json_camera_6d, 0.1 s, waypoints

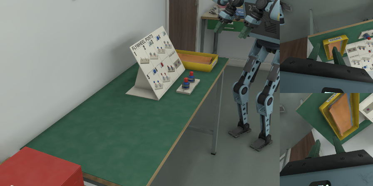R 498 -399 1891, -42 77 48, -70 5 -71, 42. L 615 -341 1771, -40 78 48, -71 5 -70, 42. Base. Camera 721, -4 -89 -46
{"right": {"position": [0.498, -0.399, 1.891], "rotation": [0.572, 0.633, -0.522, -0.704, 0.053, -0.708], "gripper": 0.042}, "left": {"position": [0.615, -0.341, 1.771], "rotation": [0.570, 0.622, -0.536, -0.715, 0.054, -0.697], "gripper": 0.042}, "base": [0.000, 0.000, 0.000]}

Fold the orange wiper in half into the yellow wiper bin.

{"right": {"position": [0.501, -0.399, 1.891], "rotation": [0.568, 0.633, -0.525, -0.712, 0.058, -0.700], "gripper": 0.045}, "left": {"position": [0.618, -0.341, 1.770], "rotation": [0.579, 0.619, -0.531, -0.711, 0.064, -0.701], "gripper": 0.045}, "base": [0.000, 0.000, 0.000]}
